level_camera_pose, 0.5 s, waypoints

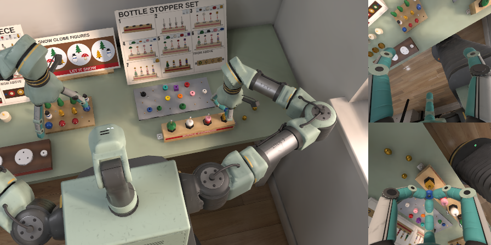R 189 1203 695, 1 100 0, -84 0 -55, 15, tips 0 -16 132, 13 8 132, -13 7 132. L -332 940 540, 0 100 0, 98 0 22, 142, tips 0 82 147, 71 -41 147, -71 -41 147. Base. Camera 1315, 3 88 47, 100 -3 0
R547801424501600500416500445015t500500500i500500500m500500500 L417735385500600500598500522142t500500500i500500500m500500500 B500500500

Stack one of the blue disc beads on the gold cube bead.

R547809424500600500416500446001t500501499i499499499m501499499
